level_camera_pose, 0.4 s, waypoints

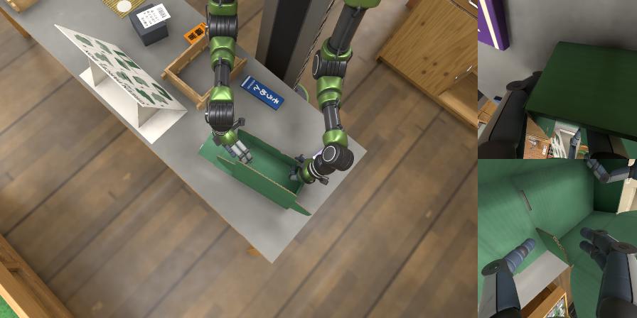R 55 1099 330, 46 74 -49, 53 -67 -52, 69, tips 0 -44 146, 12 43 146, -12 43 147. L 260 1148 311, -21 91 37, -57 19 -80, 0, tips 0 5 143, 12 -8 146, -12 -9 144. Base. Camera 1167, 5 96 28, 100 -5 0
R514775333546574451553433448069t500500500i500500500m500500500 L565787328479591537443519420000t500500500i500500500m500500500 B500500500

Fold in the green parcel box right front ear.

R512774356526566429532425442070 L565788328479591537443519420000t500476485i500526485m500521488
